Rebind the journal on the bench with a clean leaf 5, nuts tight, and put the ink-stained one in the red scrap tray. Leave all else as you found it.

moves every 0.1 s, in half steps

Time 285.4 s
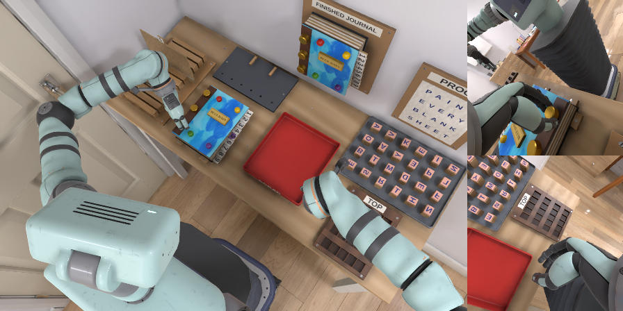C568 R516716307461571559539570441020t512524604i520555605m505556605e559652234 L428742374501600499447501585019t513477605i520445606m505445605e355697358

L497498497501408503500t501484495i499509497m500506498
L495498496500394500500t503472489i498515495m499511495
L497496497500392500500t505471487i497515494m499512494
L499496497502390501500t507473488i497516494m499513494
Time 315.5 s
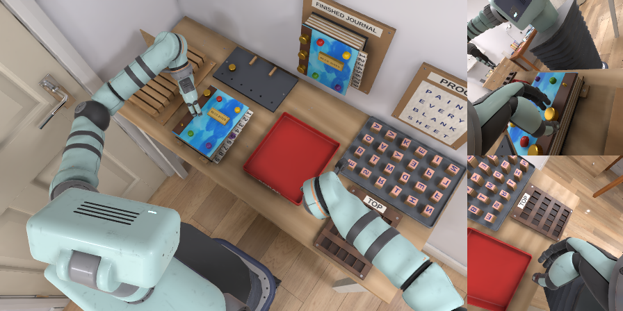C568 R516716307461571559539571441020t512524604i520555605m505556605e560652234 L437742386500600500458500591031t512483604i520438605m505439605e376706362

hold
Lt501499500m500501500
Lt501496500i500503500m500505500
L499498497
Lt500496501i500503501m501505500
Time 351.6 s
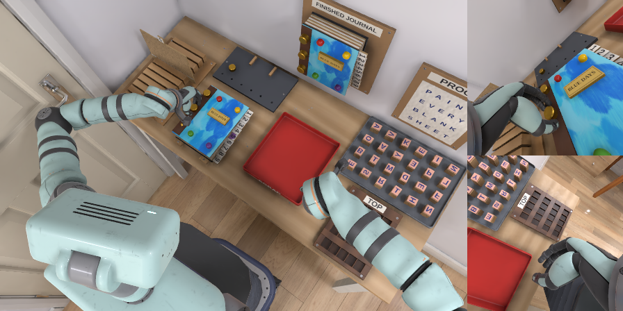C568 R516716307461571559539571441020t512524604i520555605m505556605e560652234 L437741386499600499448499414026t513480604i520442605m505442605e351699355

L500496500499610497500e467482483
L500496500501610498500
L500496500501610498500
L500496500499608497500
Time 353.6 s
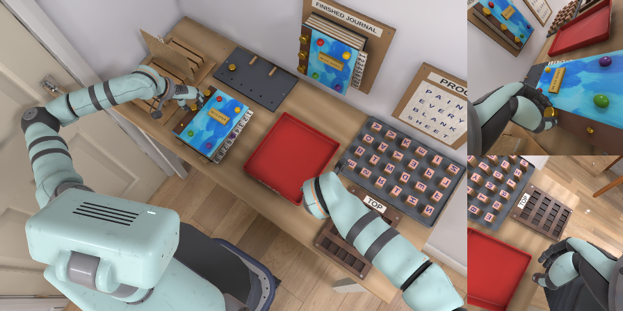C568 R516716307461571559539571441020t512524604i520555605m505556605e560652234 L437741386499600499409499458016t513475604i520446605m505446605e347695354

L501498498502392501500
L501496498502392501500
L501496498503392499500
L501496498502392501500
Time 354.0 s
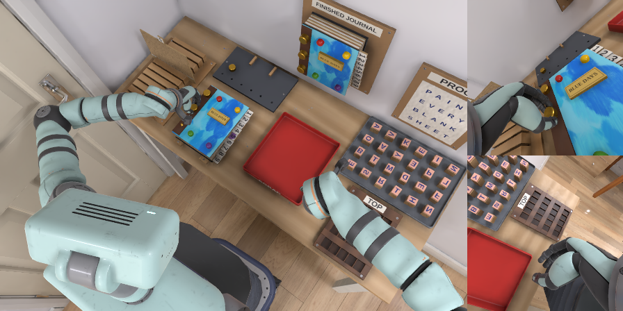C568 R516716307461571559539570441020t512524604i520555605m505556605e560652234 L437741386501600498470499405016t513475604i520446605m505446605e355699357

L499494497501400503500
L500490500503438503500
L501486498
L499478497
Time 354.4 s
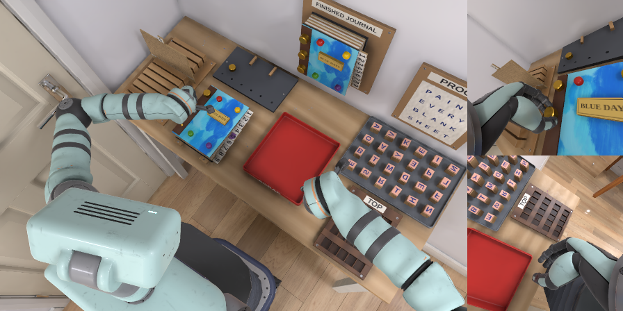C568 R516716307461571559539571441020t512524604i520555605m505556605e560652234 L438740386501600500517500401016t513475604i520446605m505447605e366700362

L497474497500500500500
L499482497
Lt499488496
hold
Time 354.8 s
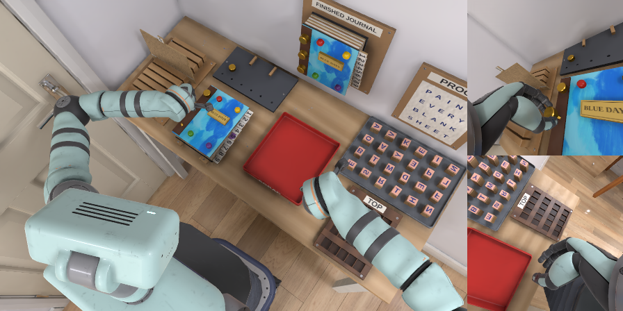C568 R516716307461571559539571441020t512524604i520555605m505556605e560652234 L438737386501600500517500401016t513475604i520446605m505447605e366697362

L499496497
L500494500500502500500
L517480512500516500500
L535468523500530500500
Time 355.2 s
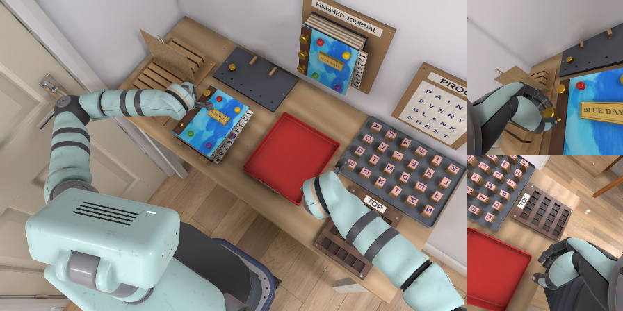C568 R516716307461571559539571441020t512524604i520555605m505556605e560652234 L439735388500600500512500401016t512476604i520447605m505447605e367697363

L544474528500536500500
L547488531500538500500
L548498534500538500500
L551502537503538499500
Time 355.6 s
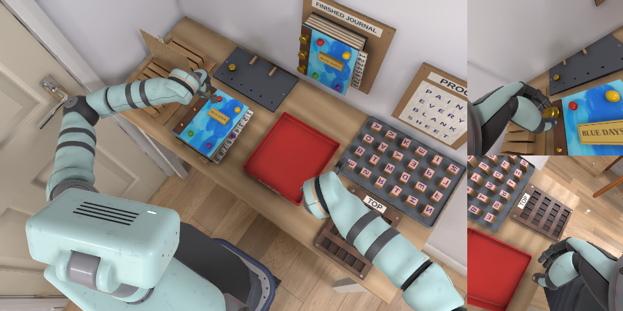C568 R516716307461571559539571441020t512524604i520555605m505556605e560652234 L449732395499600499484499401016t512476604i520447605m505447605e372700363

L553504538503538499500
L553508538501538498500
L553510538501538498500
L551512539501538498500
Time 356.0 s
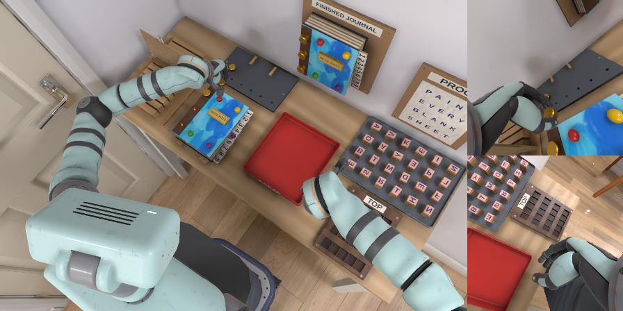C568 R516716307461571559539571441020t512524604i520555605m505556605e560652234 L461735404499600499456499410016t512476604i520447605m505447605e380703364

L547516538501538498500
L544518535503538499500
L538518531503538499500
L533522529501538498500t501487497
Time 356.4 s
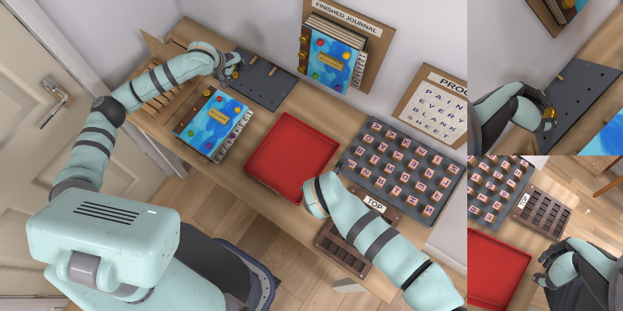C568 R516716307461571559539571441020t512524604i520555605m505556605e559652234 L471739412499600499432499426016t512476604i520447605m505447605e389704364

L527532527501538498500
L522542524501536498500
L515544517501532498500
L508540513503526499500
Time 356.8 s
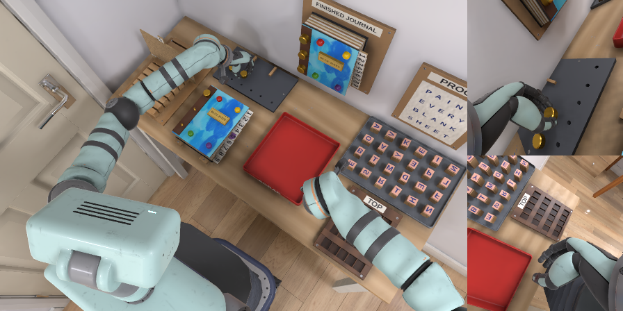C568 R516716307461571559539571441020t512524604i520555605m505556605e560652234 L476748418500600499415499447016t512476605i520447605m505447605e398706363

L503524505503514499500
L500506500
hold
hold
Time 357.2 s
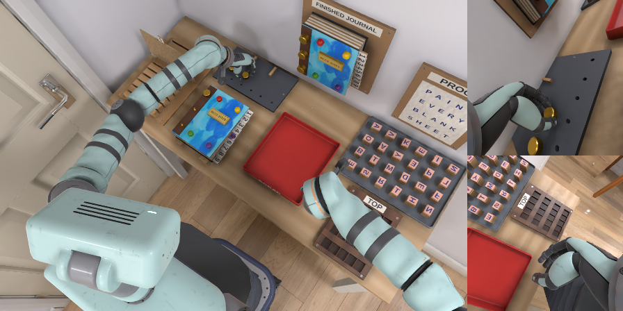C568 R516716307461571559539571441020t512524604i520555605m505556605e559652234 L477752419500600500412500453016t512476605i520447605m505447605e400707362

Lt501490497i499505498m500505498
Lt500497499i500502499m500502499
Lt500501500i500499500m500499500
Lt500501500i500498500
Lt500501500i500498500m500498500
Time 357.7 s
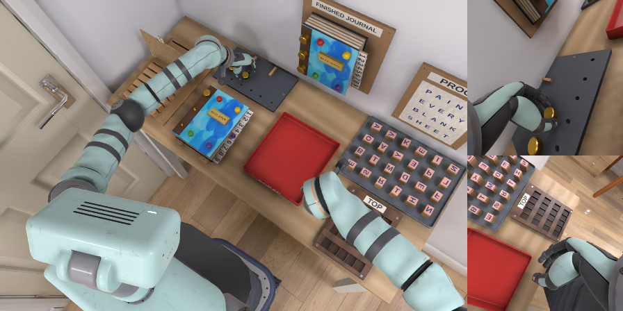C568 R516716307461571559539571441020t512524604i520555605m505556605e560652234 L477752419500600500412500453020t512478605i520445605m505445605e400707362

Lt500502500i500497500m500497500
Lt500506500i500494500m500494500
Lm500494500
Lt501504500
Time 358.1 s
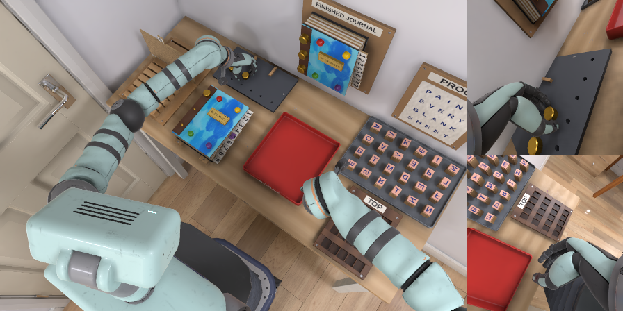C568 R516716307461571559539571441020t512524604i520555605m505556605e560652234 L477752419500600500412500453030t512483605i520439605m505439605e400707362

Lm501498500
L499494497
L499484497
L495474496500504500500
L485462487500516500500
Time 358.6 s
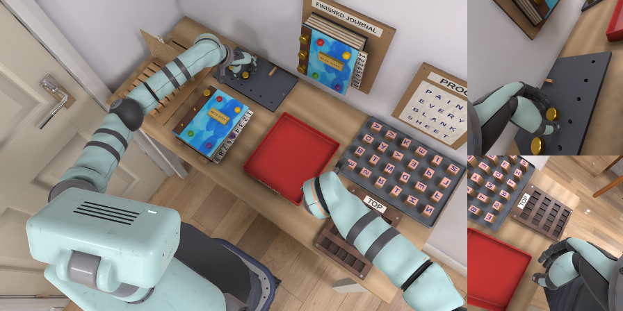C568 R516716307461571559539571441020t512524604i520555605m505556605e560652234 L477749419500600500411500454032t513483605i520439605m506438605e399706363

L477454478500528500500
L472454476500534500500
L470456476498536499500
L471462478498536499500
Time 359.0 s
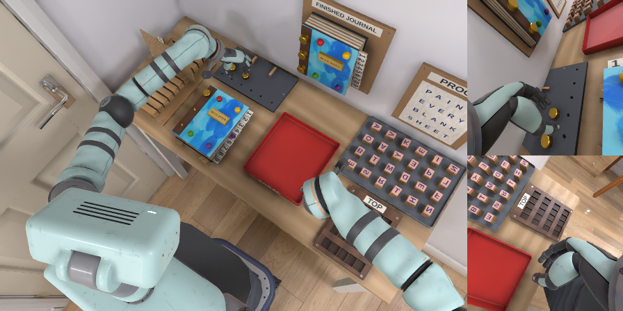C568 R516716307461571559539571441020t512524604i520555605m505556605e560652234 L471740415500600500403500476032t513483605i520439605m506438605e393704364

L472468481500536500500
L474476481500536500500
L474484483498536499500
L475488486498534499500
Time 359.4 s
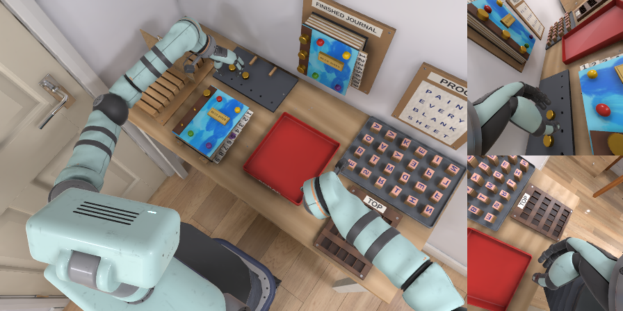C568 R516716307461571559539571441020t512524604i520555605m505556605e560652234 L466735411500600500400500503032t513483605i520439605m506438605e390702365

L476490488499534502500
L476492490499536502500
L476492490500536500500
L476492490500534500500
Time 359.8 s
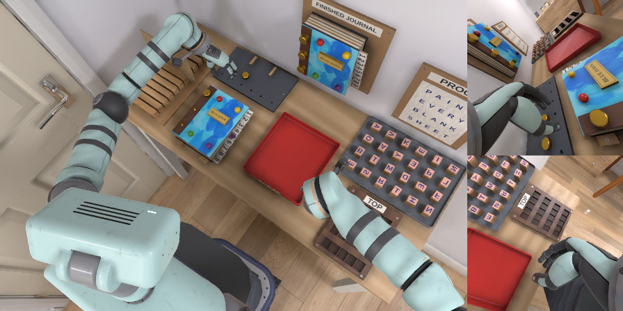C568 R516716307461571559539571441020t512524604i520555605m505556605e560652234 L461734409500600500405500530032t513483605i520439605m506438605e391700365

L475492492500534500500
L477494493500534500500
L478494491499534502500
L478496489499536502500
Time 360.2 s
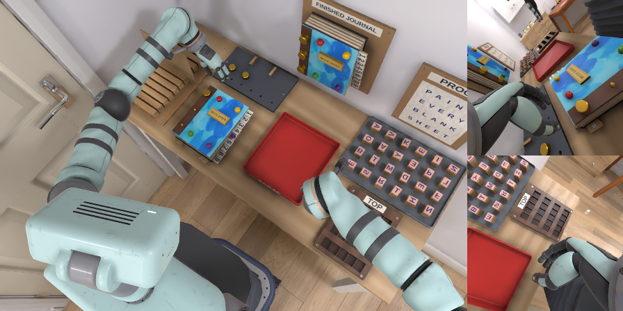C568 R516716307461571559539571441020t512524604i520555605m505556605e560652234 L455733408500600500416500554032t513483605i520439605m506438605e393698366

L479496487500536500500
L480496483500534500500
L481496479499534502500
L480502477499534502500
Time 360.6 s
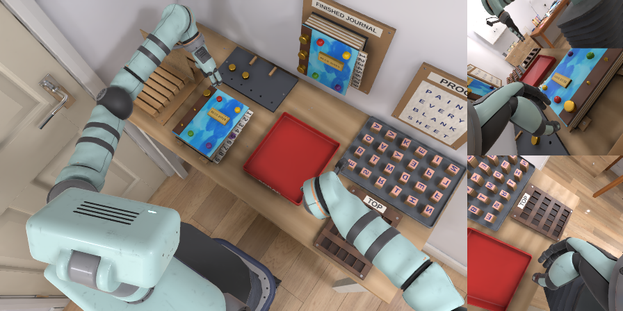C568 R516716307461571559539571441020t512524604i520555605m505556605e560652234 L451733405500600500434500575032t513483605i520439605m506438605e396696366

L480508477500534500500
L481512475500534500500
L483512474500532500500
L491508482500520500500
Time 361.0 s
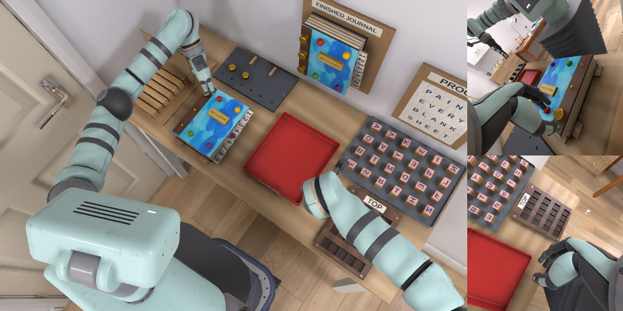C568 R516716307461571559539571441020t512524604i520555605m505556605e560652234 L448736400500600500455500589032t513483605i520439605m506438605e395698366

hold
L499496497
hold
L497500497
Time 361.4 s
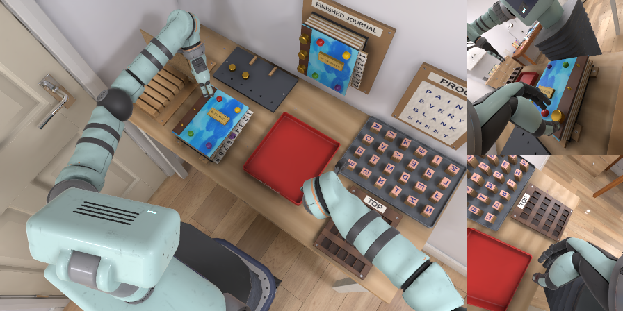C568 R516716307461571559539571441020t512524604i520555605m505556605e560652234 L447737399500600500458500591032t513483605i520439605m506438605e395698366

L497518497
L497534497
L499524497
L499506497
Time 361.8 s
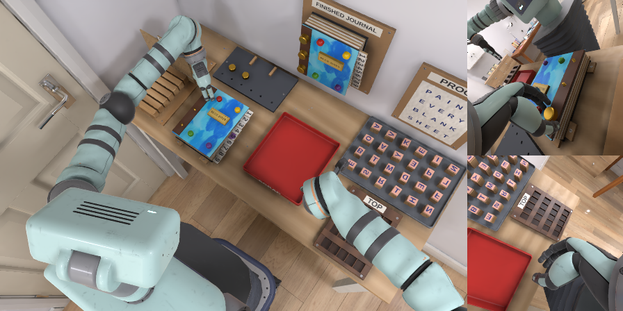C568 R516716307461571559539571441020t512524604i520555605m505556605e560652234 L447742399500600500458500591032t513483605i520439605m506438605e395701365

hold
Lt500496500i500501500m500503500
Lt500494500i500504500m500505500
Lm500505500
Lt500495500i500503501m500505500
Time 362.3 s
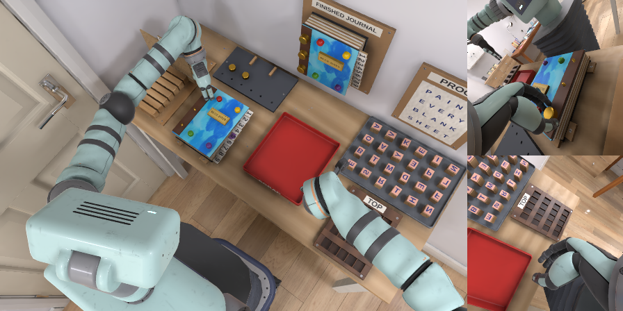C568 R516716307461571559539571441020t512524604i520555605m505556605e560652234 L447742399500600500458500591023t513478605i520442605m506443605e395701365

Lt500496500i500504500m500505500
Lt500498500i500504500m500505500
Lt500501500i500505500m499500500
Li500505500m500499499
Lt500490498i499503499m500505498
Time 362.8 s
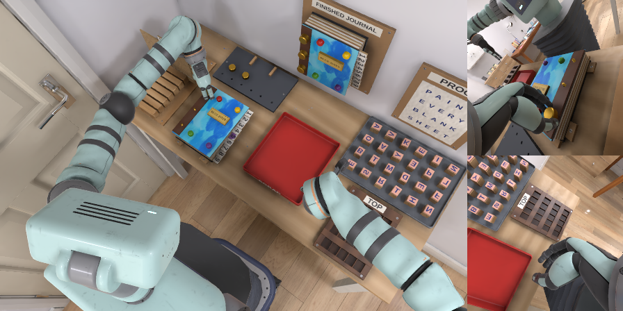C568 R516716307461571559539571441020t512524604i520555605m505556605e560652234 L447742399500600500458500591020t513478605i520446606m505444605e395701365

Lt502473490i498510496m499514495
L499498497500492500500t503471488i498512495m499515494
L499496497500454500500t503470487i498513495m499515494
L501496498500412500500t503469486i498514495m500516493
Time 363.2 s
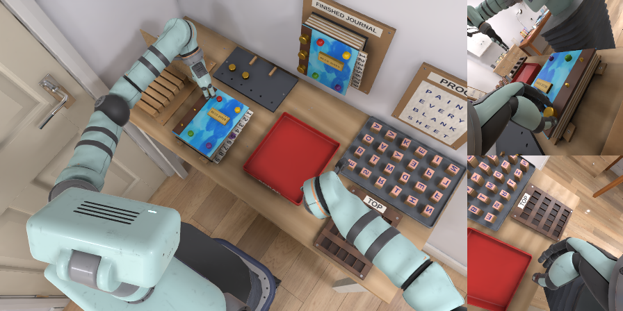C568 R516716307461571559539571441020t512524604i520555605m505556605e559652234 L447742399499600500437500578015t511474604i520447605m505446605e391703364

L499496497500394500500t505466482i497516493m500518491
L499496497500392500500t509463479i496517493m499520489
L499496497500392500500t513460476i496518492m497524487
L500496500501390498500m495525486e429520473
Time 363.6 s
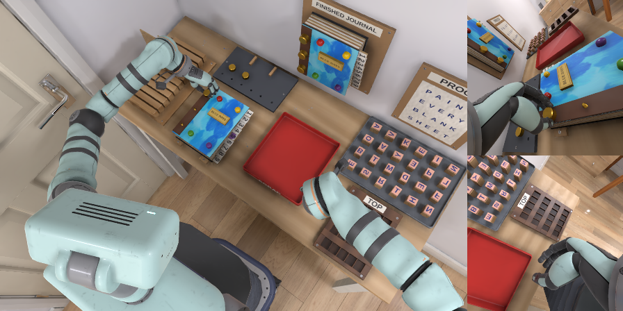C568 R516716307461571559539571441020t512524604i520555605m505556605e560652234 L447742399499600499400499506012t505473603i522450604m507445606e370710359

L500496500503390499500t516461476
L498496499500392500500e467504485
L499496497500392500500
L501496498500390500500
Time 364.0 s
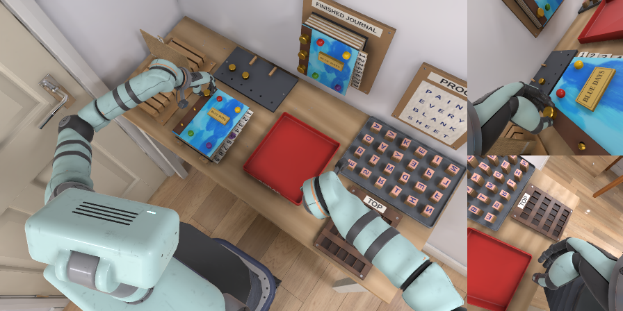C568 R516716307461571559539570441020t512524604i520555605m505556605e559652234 L447742399500600499428499431011t506472603i524450604m504445606e362712356

L500496500500390500500t517462476i493517491
L500496500500388500500e564522510
L500496500501390503500
L500494500501398503500
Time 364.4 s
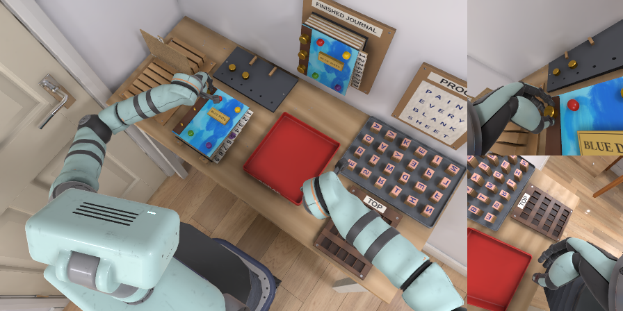C568 R516716307461571559539570441020t512524604i520555605m505556605e560652234 L447742399501600500502500400011t509472603i525449604m504447605e374715357

L501494498501438503500t515462476i492520490m500522487
L500494500499478502500
L500494500
L502494501500500500500m501518488
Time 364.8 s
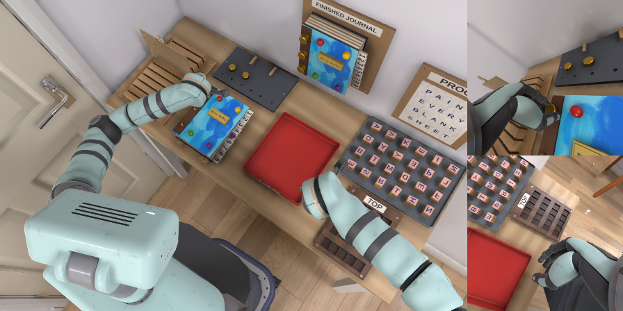C568 R516715307461571559539570441020t512524604i520555605m505556605e559652234 L446742399501600500521500402008t526471603i516445605m503455602e381717357

Lt501462476m501513491
Lt492466480i501526489m500507495
L506494500t487470482i502525488m500501500
Lt488468480i502524490m500506498
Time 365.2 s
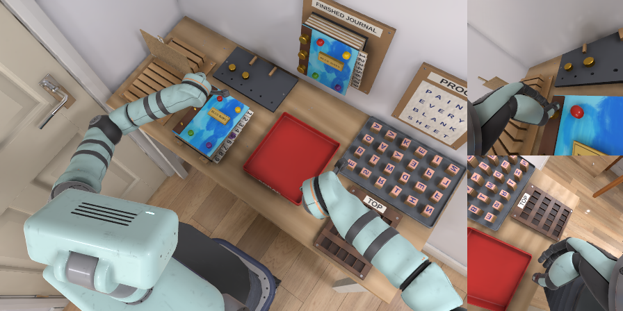C568 R516716307461571559539570441020t512524604i520555605m505556605e559652234 L446742399500600501521501402000t533462599i517446605m504464597e381717357

Lt490472482
Lt490478487i500522491m500502500
Lt487496499i501511496m500490504
Lt491528512i501497500m501479508
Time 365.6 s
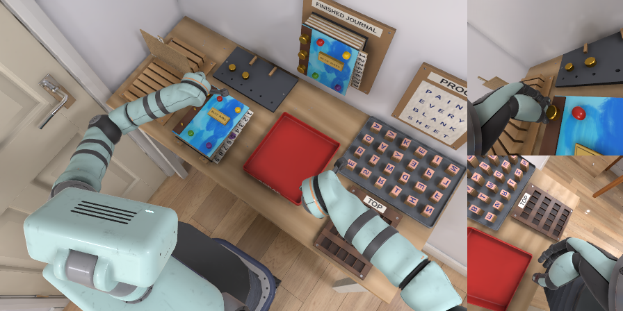C568 R516716307461571559539570441020t512524604i520555605m505556605e560652234 L446742399501600501521501402000t525446592i518448604m504468596e380717357

Lt490536514i502493501m501473510
Lt490534512i502493501m502472510
Lt488535510m502471507
Lt488533506i501498500
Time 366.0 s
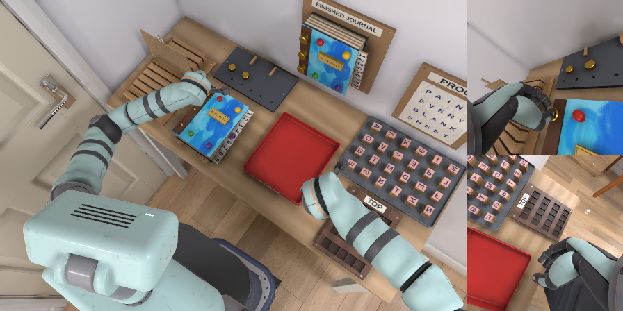C568 R516716307461571559539571441020t512524604i520555605m505556605e560652234 L447740400501600502521501402014t516465600i520440606m506437606e381717358

Lt489533504m500498500
Lt492534503i500501500m499506499
Lt494533502
L497508495499530502500t500514501
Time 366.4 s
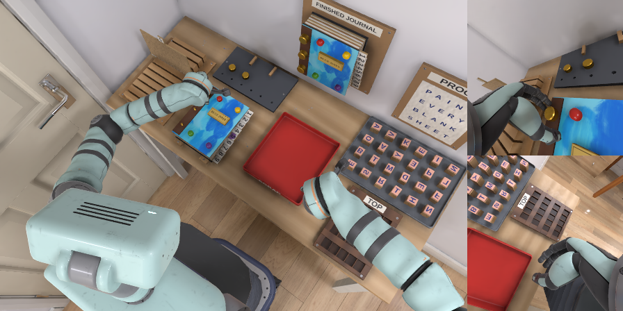C568 R516716307461571559539571441020t512524604i520555605m505556605e560652234 L447742399501600500518500402044t507497604i520441606m505440605e381717358

L499498497497574501500t505490501
L497496497497600501500t506483501m500501500
L496494499500610500500
L498496499501612498500
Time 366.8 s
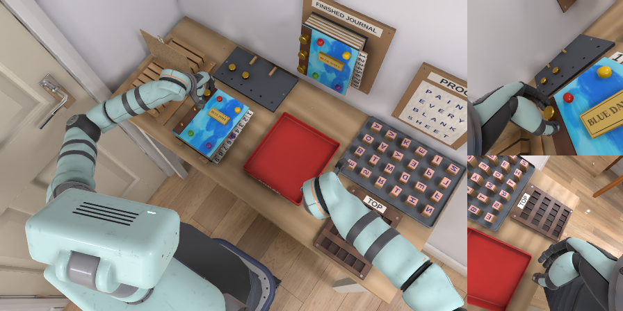C568 R516716307461571559539571441020t512524604i520555605m505556605e560652234 L447742399499600499446499416029t512483605i520441606m505441605e367713357

L498496499501610498500
L500496500498610499500
L499496502498608499500t500499500e518496510
L499496502499610497500
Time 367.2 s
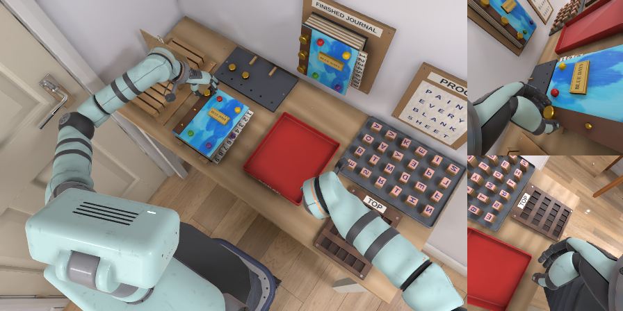C568 R516716307461571559539571441020t512524604i520555605m505556605e560652234 L447742399499600500401499483027t513481605i520441606m505441605e363710357

L501496498499610497500
L501494498501608498500
L499494497500608500500t500498500i500502500
L499496496500610500500t500494500i500506500m500505500
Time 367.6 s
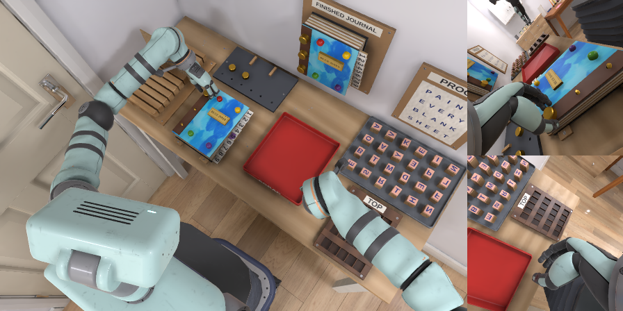C568 R516716307461571559539570441020t512524604i520555605m505556605e560652234 L447742399500600500421500562026t513480605i520442606m505441605e378706363

L501496496500608500500t500494500
L501494498502552501500m500505500
L499494497501462503500t500494498i499503499m500502499
L497498497501408503500t501484494i498507497m500505497
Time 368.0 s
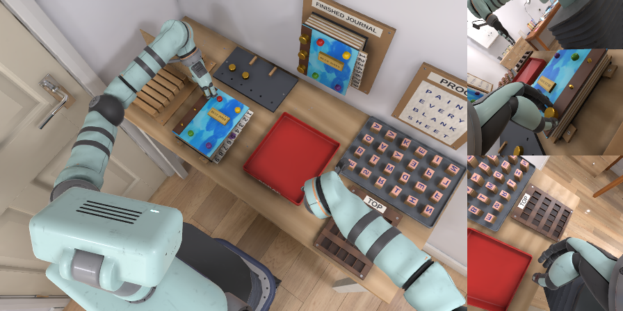C568 R516716307461571559539571441020t512524604i520555605m505556605e560652234 L447742399499600500428500570018t512477605i520447605m505445605e386703364

L494498498500392500500t502480493i498508497m500506497e411540476
L496496499500390500500t504484495i499507498
L501496498500390500500t505481493i498510497m500509496
L501496498500390500500t505479492i498512496m499511496e438506478
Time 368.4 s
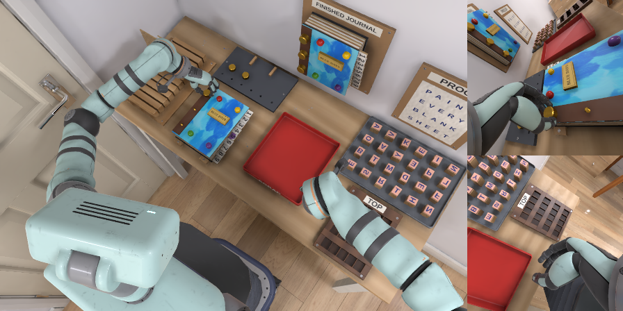C568 R516716307461571559539571441020t512524604i520555605m505556605e560652234 L447742399499600499400499494016t512474604i520446605m505445604e367709359

L501496498503390499500t505478492
L499496497503392499500e478502491
L499496497501392498500t504479492
L501496498500390500500t503481494m500508497
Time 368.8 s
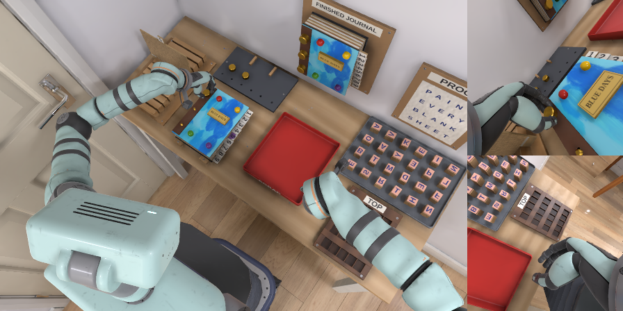C568 R516716307461571559539571441020t512524604i520555605m505556605e560652234 L447742399500600499437499422015t513474604i520446605m504446604e362709357

L501496498500390500500t503483494i498510497
L501496498502392501500t502484494m501507497
L499496497502392501500t502486496i499508498m501505498
L499496497502418501500t501493498i500504499m500503499
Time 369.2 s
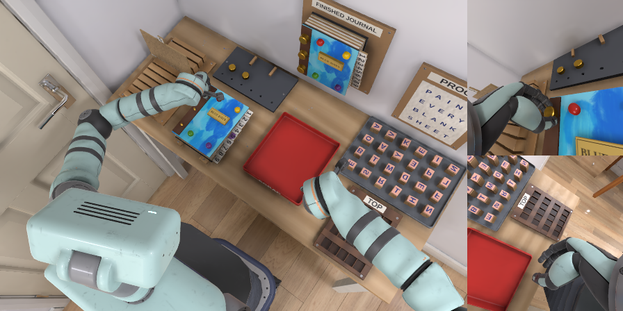C568 R516716307461571559539570441020t512524604i520555605m505556605e560652234 L447742399501600500512500401016t513475604i520446605m505446605e375712359

L500496500501464503500t499500500i500501500m499500500
L499496497499520502500t500501500i500499500m499499500
L497496497497572501500t501501500i500498500m500498500
L497498497499600502500t501501500i500498500m500498500
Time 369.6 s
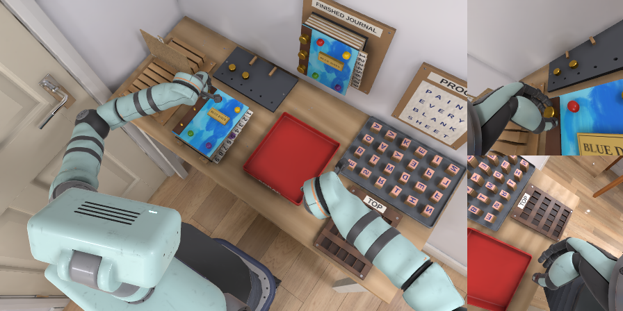C568 R516716307461571559539571441020t512524604i520555605m505556605e560652234 L447742399500600499485499401020t513477605i521444606m504444605e373712359

L498496499500608500500t500503500i499497500m500497500
L500496500499610497500i499497500m500497500
L498496499499610497500t500503500m500498500
L498496499501610498500t500502500i500499500m501500500e490496497
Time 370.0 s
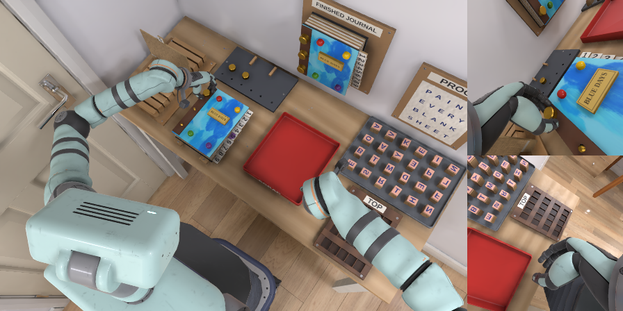C568 R516716307461571559539571441020t512524604i520555605m505556605e560652234 L447742399499600499417499445026t513480605i520441606m504441605e361708357

L500496500501610498500m501500500
L500496500498608499500
L501498498498608499500
L501496498501610498500
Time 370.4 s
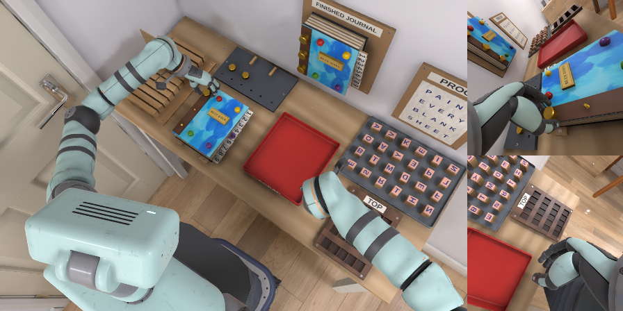C568 R516716307461571559539570441020t512524604i520555605m505556605e560652234 L447742399499600499403499524027t513480604i520441606m505441605e369707360

L501496496501610498500t500499500i500501500
L499496496500608500500t500495500i500506500m500504501
L499494496502608501500
L501494498502582501500t500495500m500505500
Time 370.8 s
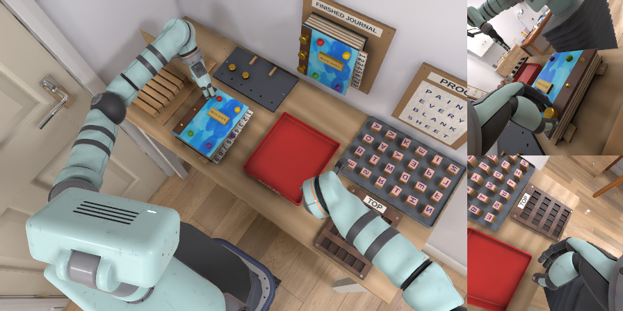C568 R516716307461571559539570441020t512524604i520555605m505556605e559652234 L447742399501600500450501587020t513478605i520446606m505444606e389701365

L501494498501536503500t500496499i500502499m500501499
L499496497501508503500t500486495i499507497m500505497
L497496497t501476491i498511496m500509495
Lt501476491i498512496m500510496
